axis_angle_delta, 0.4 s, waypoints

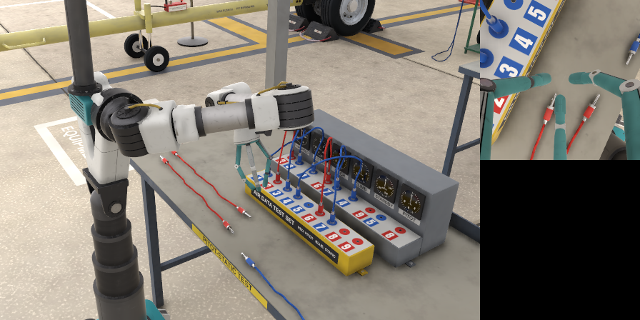R 432 -183 131, 4 -38 -92, -100 5 -6, 27, tips 0 -20 200, 17 10 200, -17 10 200. Base. Camera -407 -1311 1020, 49 72 -49, 83 -56 1

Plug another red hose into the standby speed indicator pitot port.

position: -9.0 6.6 -4.4; rotation: -0.67 0.50 0.55 34.9; gripper: 2.7; thumb: 0.0 0.0 0.0; index: 0.0 0.0 0.0; middle: -0.1 0.0 0.0
